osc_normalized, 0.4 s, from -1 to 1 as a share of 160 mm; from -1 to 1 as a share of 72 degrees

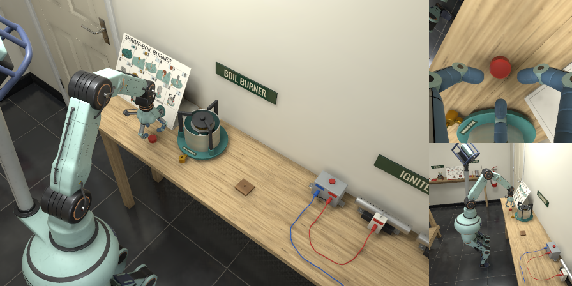R 459 134 59, 0 0 -100, 99 17 0, 48, tips 0 -32 133, 28 16 133, -28 16 133. Base. Camera -253 -797 1330, 50 40 -76, 63 -78 0

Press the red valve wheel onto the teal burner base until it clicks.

[0.001, -0.008, -0.273, 0.000, 0.000, 0.000, 0.32, 0.000, 0.000, 0.000, 0.000, 0.000, 0.000, 0.000, 0.000, 0.000, 0.000, 0.000, 0.000]
